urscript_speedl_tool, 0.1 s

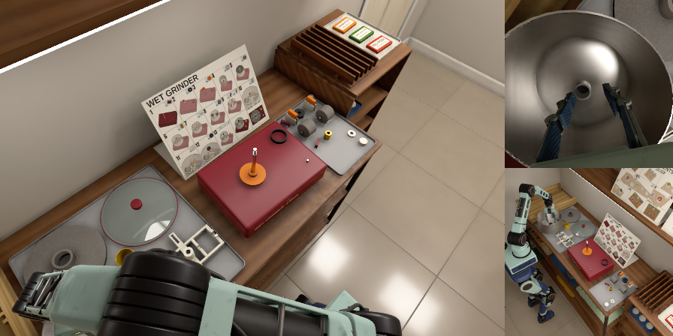R -330 853 100, 1 100 0, -28 0 96, 60. Base. Camera 926, 3 84 54, 100 -4 0

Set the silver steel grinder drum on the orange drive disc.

speedl(in_tool([0.000, -0.027, 0.016, 0.00, 0.00, 0.00]), a=5)
rq_move(144)
set_base([0.000, 0.000, 0.00])
